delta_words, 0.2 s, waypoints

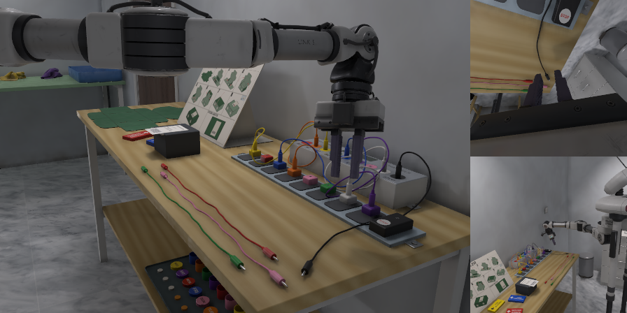R 192 237 679, -9 93 -35, 84 -11 -52, 23. Base. Camera 368, 0 30 96, 100 0 0

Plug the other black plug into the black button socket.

R left 20 down 18 near 22 tipnear 8 ccw 3 tipleft 6 B500500500
